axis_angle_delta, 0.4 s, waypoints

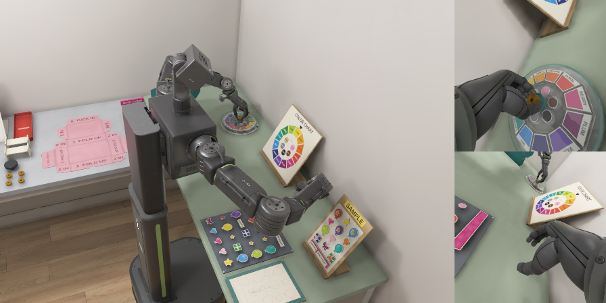R 418 -324 117, 0 0 -100, 35 94 0, 45, tips 12 11 105, 20 68 105, 5 68 105, -8 34 55, -18 33 50. L 525 375 45, -1 2 -100, -74 67 2, 17, tips 15 -25 104, 20 -54 105, 4 -55 105, -8 -34 49, -18 -34 44. Base. Camera -395 -1152 1265, 38 67 -64, 89 -45 5

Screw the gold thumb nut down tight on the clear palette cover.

right position: 0.0 0.1 0.0; gripper: 4.4; thumb: 0.0 0.0 0.0; index: 0.0 0.1 0.0; middle: 0.0 0.0 0.0; ring: 0.0 0.0 0.0; little: 0.0 0.0 0.0
left position: 0.1 -0.2 0.0; rotation: -0.02 0.00 -1.00 37.2; gripper: 0.1; thumb: -0.2 -2.2 -0.8; index: -0.2 1.0 -0.3; middle: 0.0 1.2 -0.4; ring: 0.0 -0.1 -0.1; little: 0.0 -0.1 -0.1
base: 0.0 0.0 0.1
